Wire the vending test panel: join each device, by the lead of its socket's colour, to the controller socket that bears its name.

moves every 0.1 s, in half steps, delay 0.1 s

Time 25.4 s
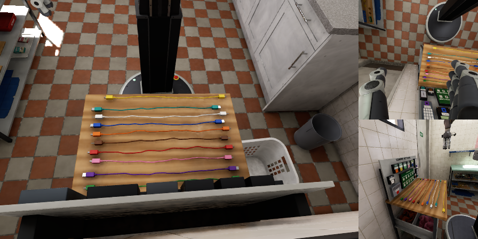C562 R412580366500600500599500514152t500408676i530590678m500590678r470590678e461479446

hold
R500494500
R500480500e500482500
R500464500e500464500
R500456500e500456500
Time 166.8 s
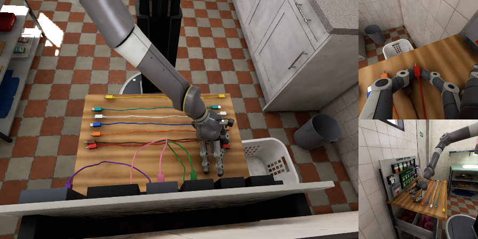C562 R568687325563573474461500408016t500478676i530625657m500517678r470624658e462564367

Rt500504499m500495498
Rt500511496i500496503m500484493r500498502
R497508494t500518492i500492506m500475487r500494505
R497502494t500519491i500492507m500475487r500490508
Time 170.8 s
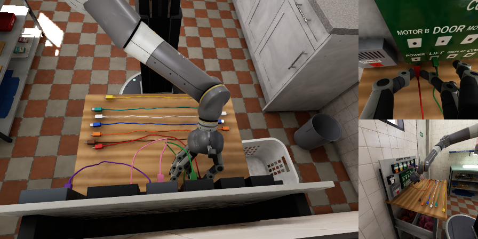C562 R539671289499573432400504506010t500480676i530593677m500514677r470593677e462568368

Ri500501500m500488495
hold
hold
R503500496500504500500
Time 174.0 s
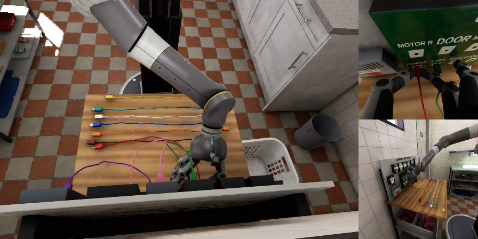C562 R540670284496573432401504510014t500479676i530594677m500517678r470594676e466569366

R500452546t500498500i500504498m500504500r500504498
R500440559t500498500i500516491m500504500r500516492e469462510
R499430567i500517491m500503500r500517491e467458512
R495426571i500516490m500502500r500516490e466452515
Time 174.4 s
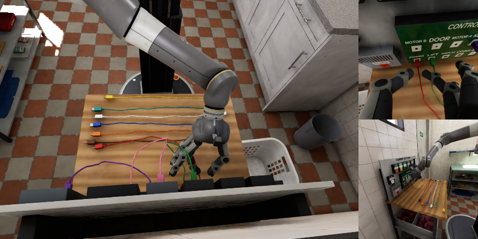C562 R540658295496573431401504510020t500476676i530603672m500520678r470603672e461562368

R493426571t500499500i500516489r500514490
R489426572i500513490r500513490e468448518
R483428573i500510492m500501500r500510492
R479428573500502500500i500505495r500506495
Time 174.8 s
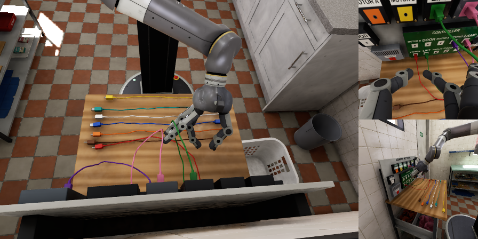C562 R538642311497573431401504509023t500476676i530622660m500522678r470620661e453551371

R475430572500506500500i500505495e477440523
R469438573502514502500i500507493r500503497e490444517
R460442582500528502500r500511491e507438507
R453444591501542504500i500519484r500518486e537428491
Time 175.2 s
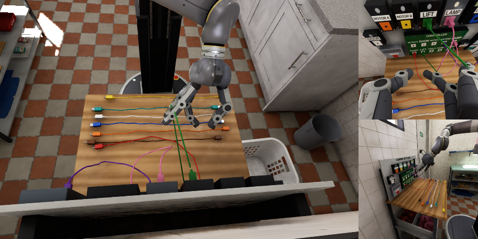C562 R535630321499573432400505508023t500475676i530609670m500522678r470608670e445539378

R448452596503554508500i500526479r500528480e567412475
R512488496492492501500i500517486r500541471e507504493 B500500500
R540492448i500505495e497526496
R520520453503488504500r500507493
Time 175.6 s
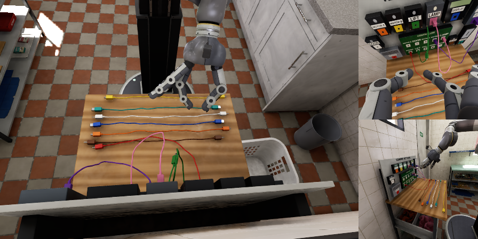C562 R531623330498571429402512514024t500475676i530626656m500523678r470624658e442535381

R505510479i500499501r500501499
hold
hold
R496502497r500501499
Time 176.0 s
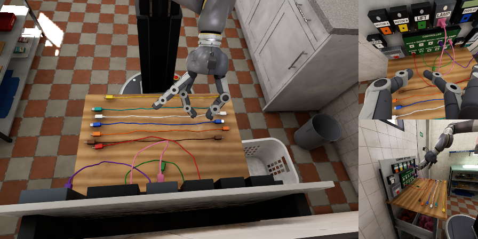C562 R533625326499571430401510512024t500475676i530625656m500523678r470624657e442538381

hold
hold
hold
hold
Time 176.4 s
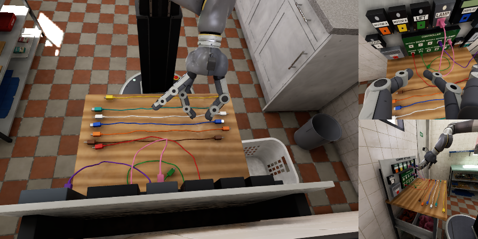C562 R532625325499572430401510512024t500475676i530625657m500523678r470624658e442538380

hold
hold
hold
hold
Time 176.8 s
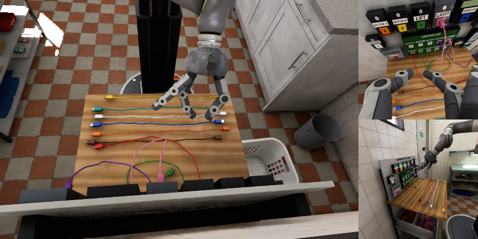C562 R532625325498572430401510512024t500475676i530625657m500523678r470624658e442538380

hold
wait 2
R500506502t500499500m500501500
R499516504500502502500
R497534508501504506500
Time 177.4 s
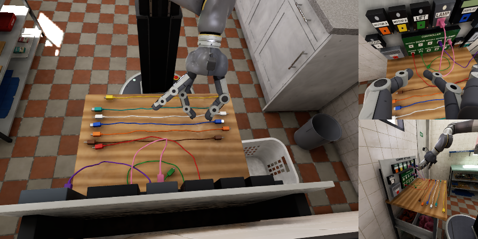C562 R532626325499572430401510512024t500475676i530625657m500523678r470624658e442538380

R497552510503504510500e525528475
R495566505503504510500e527544474
R492576497503506510500e527548474
R487578481503506508500e527548478
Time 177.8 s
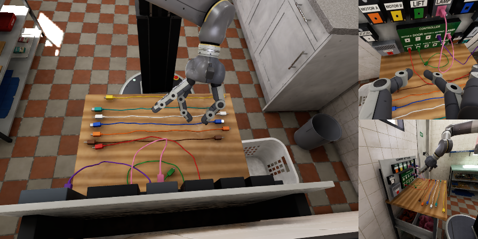C562 R531637327492573432401504515025t500475676i530625657m500524678r470624658e447544376

R487576465503506506500
R488570451e515546488
R487566443500502500500
R485560444500502500500
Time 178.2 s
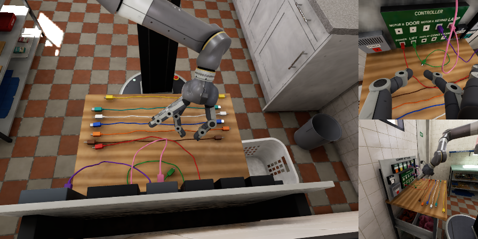C562 R528654319486573433402499519026t500475676i530625657m500524678r470624658e452555372

R485554447e510534497
R490544457e506532499
R492534469
R495522480
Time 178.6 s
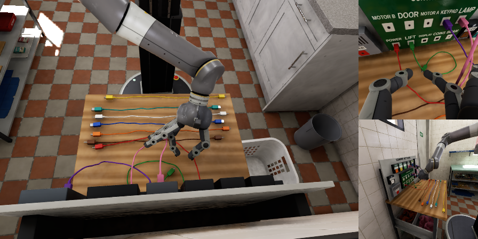C562 R525666308485573434402498520026t500475676i530625657m500524678r470624658e454562371

R499512490
R499504496
hold
hold
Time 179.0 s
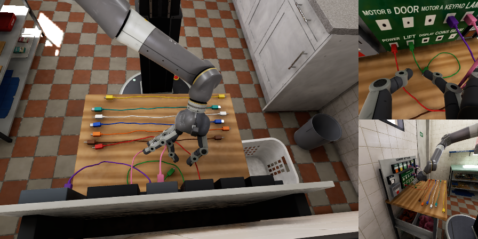C562 R525670305485573433402499520026t500475676i530625657m500524678r470624658e455564370

R499500490500498500500t500502499m500498499r500501499
R499502476500494498500t500507498i500497502m500490497r500499501
R499506464500490498500t500503499i500499500m500497499r500501499
R498506456500488500500t500507498i500498502m500490497r500499501
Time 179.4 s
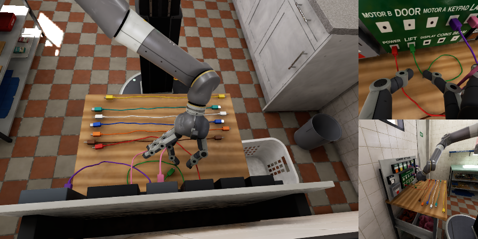C562 R525670301488573433401499517018t500477675i530623659m500519676r470623659e455564370

R498506454500486500500t500497501i500502498m500504502r500502498e500498500
R500506454500486498500i500502499
R499506460500490498500
R500504466500494498500t500498501i500504497r500503497
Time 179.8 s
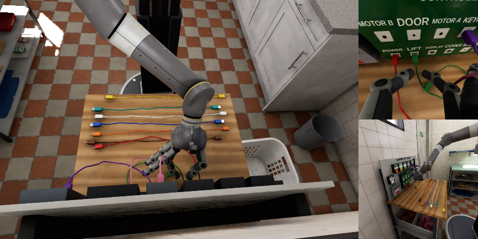C562 R525672291495573432400500508019t500477675i530622659m500520677r470622659e455563370

R502504471500496498500i500503497
R503502475
R502502482r500504496
R500502486
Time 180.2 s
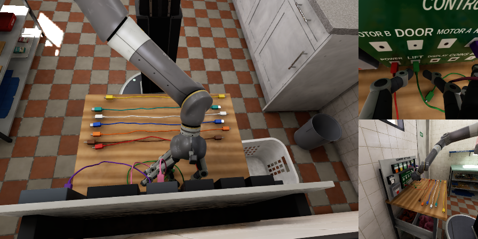C562 R525673285497573432400500505022t500476676i530625657m500521678r470622659e458562369

hold
R500500498
hold
Rm500496500r500503498
hold
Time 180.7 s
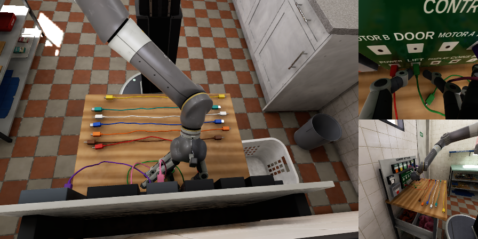C562 R525673283497573432400500505022t500476676i530625656m500521678r470622659e458562368

Rm500495500
Rm500495500
Rm500495500
Rm500495500
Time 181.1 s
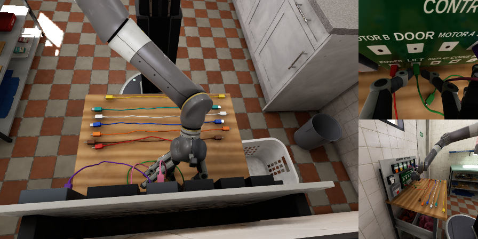C562 R525673283497573432400500505018t500476676i530625656m500517678r470624657e458563368

Rm500495500
Rm500495500
Rt500508498i500498502m500490496r500499501
Rt500522491i500493506m500470483r500494505
Rt500534483m500454467r500493506
Rt500537481i500493506m500451463r500492506
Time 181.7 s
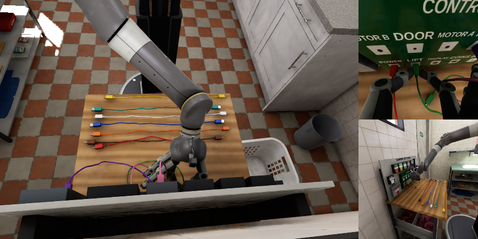C562 R525673283497573432400500505010t500477676i530623658m500511678r470623658e458562368

R499498496i500492506r500492506
R499498490i500492506m500451464r500492506
R498496484i500492506r500492505
R497496478t500534482i500492505r500492505
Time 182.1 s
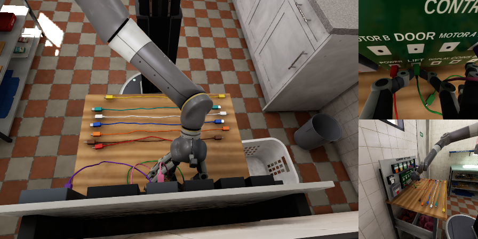C562 R525673283497573432400501505008t500479675i530614666m500511677r470614666e459562368

R497498476i500492505r500492505
R497498474i500493504r500492505e502506500
R494498472i500493504r500492505
Ri500494503r500492504
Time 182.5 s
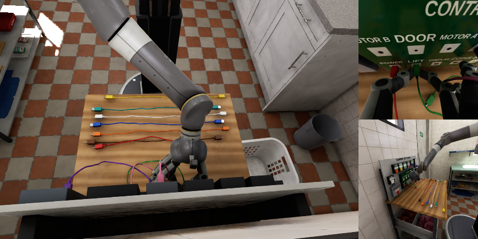C562 R525673283497574433400501505008t500480675i530606671m500511677r470605671e459562368

hold
Ri500496502r500496502
hold
R497498478t500531485i500499500m500455469r500501499
R498498488t500518493i500512493m500475486r500513493
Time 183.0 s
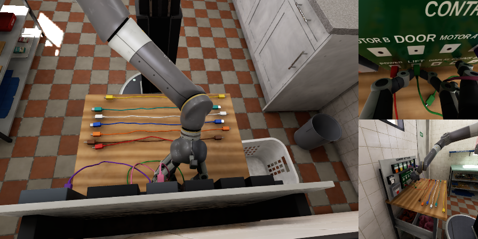C562 R525673283498574433400501504008t500480674i530598675m500511677r470596676e459562368

R499498494t500502500i500519489m500501498r500520488
R497498496t500496501i500520487m500510501r500521487
R496500503t500495501i500515489m500512501r500517488
R496500513i500509492m500511501r500511491
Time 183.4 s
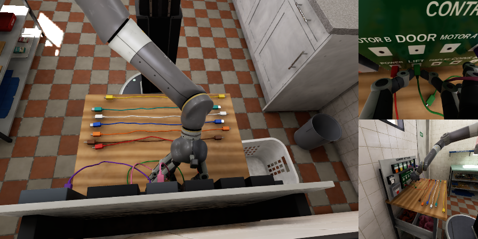C562 R526673283497573432400500505013t500478675i530615665m500515677r470613666e459562368

R495502525t500497501i500510491m500505501
R496502533i500508493m500501500r500502498
R498508533500502500500t500500501i500505496m500498500
R497518527500504500500t500501500i500504496r500503497e497522504
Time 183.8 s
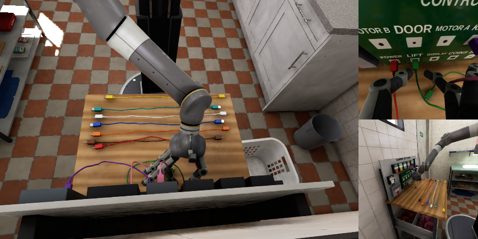C562 R525673288497573432400500505027t500474676i530622660m500524678r470621661e456562370

R498528518500508500500i500501499r500505496e501534504
R497534510500510500500
R497532506500508500500
R499524506500506500500r500501499
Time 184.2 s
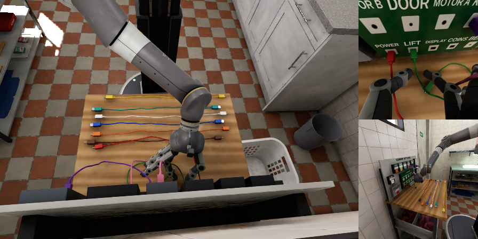C562 R524679292493573432401501511024t500475676i530625656m500522678r470624658e456568370

R501516504500504500500
R500508502
R500502502500502500500i500499501
Rt500505500m500496500
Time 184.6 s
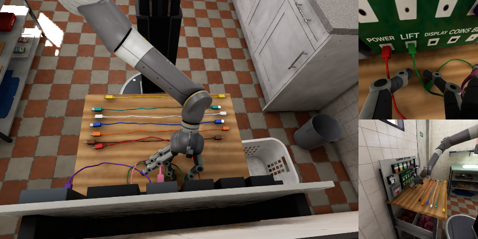C562 R524682293491573432401500513024t500475676i530625656m500522678r470625657e458571370

R500502500t500506500m500495500
Rm500495500
Rt500506500m500495500
Rt500506500m500495500
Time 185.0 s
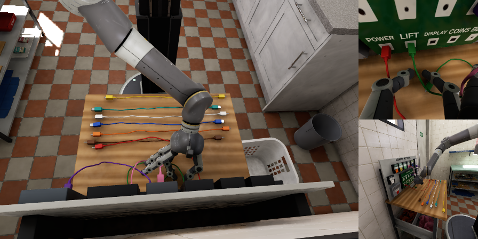C562 R524682293490573433401500514016t500479676i530625657m500518678r470625657e458571370

Rt500506500m500495500
Rt500506500m500495500
R500500500t500506500m500495500
Rt500506500m500495500
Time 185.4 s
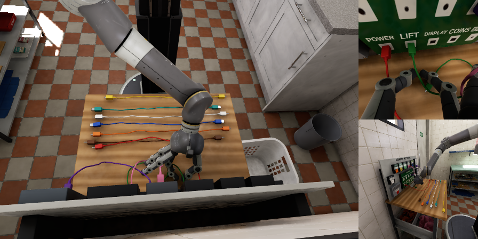C562 R524682293490573433401500514004t500485676i530625657m500513678r470625657e458571370

Rt500506500m500495500
Rt500506500m500494500
Rt500506499m500493499
Rt500503498m500496498
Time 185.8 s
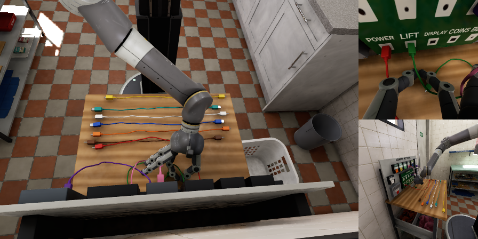C562 R524682293490573433401500514000t500490677i530625657m500510679r470625657e458571370

Rt500507497i500498501m500490496r500498502
Rt500511495i500495504m500485493r500494505
Rt500513494i500493506m500481491r500493506
Ri500492506r500492506
Ri500492506r500492506
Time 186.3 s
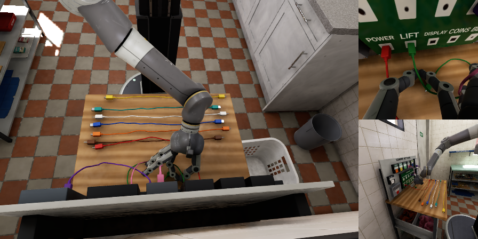C562 R524682293490573433401500514000t500492677i530620661m500509679r470619662e458571370

Ri500492506r500492506
Ri500492505r500492505
Ri500492505r500492505
Ri500492505r500492505
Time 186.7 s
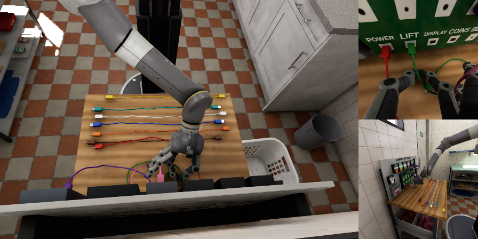C562 R524682293490573432401500514000t500492676i530610668m500509679r470609669e458571370

Ri500492505r500492505
Ri500492505r500492505
Ri500491504r500494503
Ri500494503
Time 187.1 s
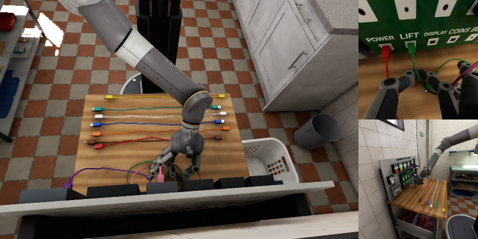C562 R524682293490573432401500514000t500492676i530601673m500509679r470601674e458571370

Ri500495502
Rr500497501
Ri500498501
Rr500497501
Rr500497501
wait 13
R501498504
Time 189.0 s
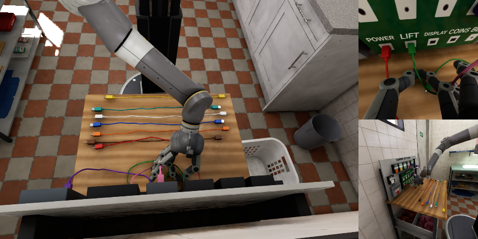C562 R524682293490573432401500514000t500492676i530595676m500509679r470595676e458571370

R503496510
R505492520500502498500
R506490529500504498500
R509486541500506500500
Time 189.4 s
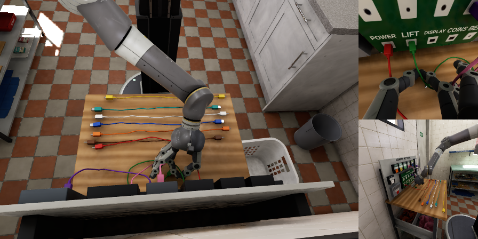C562 R524681296490573433401500515000t500492676i530595676m500509679r470596676e457571370

R510486547500506500500e489508508
R513490553500508498500
R513494557499510496500
R516500560501510494500
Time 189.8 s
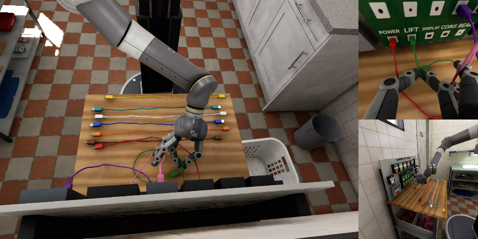C562 R525677304487572432401498516000t500492676i530595676m500509679r470598675e456571371

R519506568503514492500
R520512576e497538510
R521518584504520485500e496546513
R522524592e496554515
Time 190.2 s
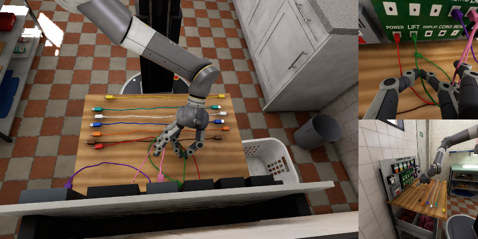C562 R526674312486570430401493513000t500492676i530595676m500509679r470598675e455570371

R523528600507528479500e494560517
R520532608e494566519
R501498496500502500500e500502500
hold
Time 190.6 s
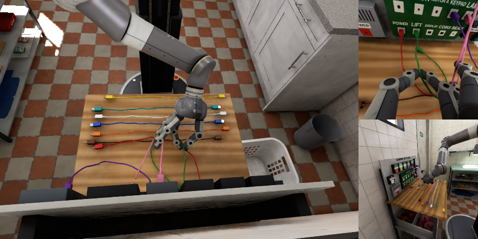C562 R526673318490567427401487502000t500492676i530596676m500509679r470596675e454569372

R509500505
R501500504
hold
R498500496
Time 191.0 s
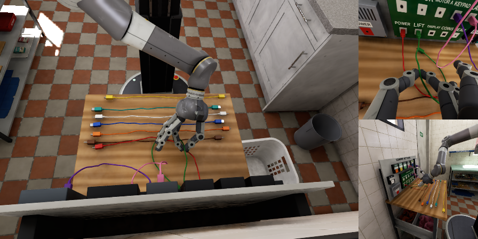C562 R527673317488568428401488505000t500492676i530595676m500509679r470595676e454569372

hold
hold
R500500500500502498500
hold
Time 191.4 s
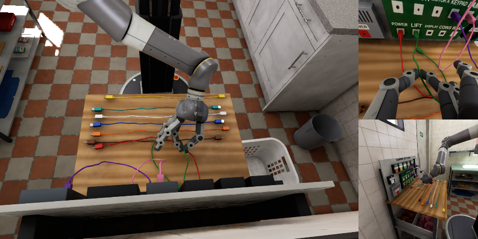C562 R526673317487568428401490508000t500492676i530595676m500509679r470595676e454570372

hold
hold
hold
hold
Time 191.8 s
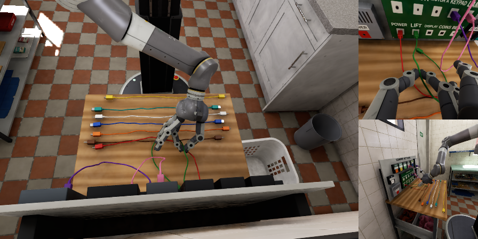C562 R526673317487568428401490509000t500492676i530595676m500509679r470595676e454570372

hold
hold
hold
hold
Re517480488
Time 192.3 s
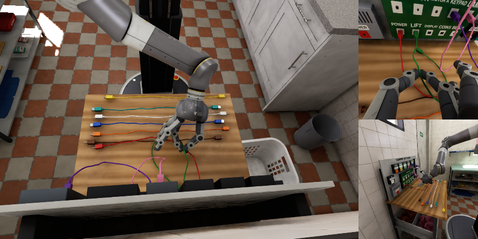C562 R526673317487568428401490509000t500492676i530595676m500509679r470595676e454570372

Re537452473
R502500500e546444470
Re549440471
Re555442473
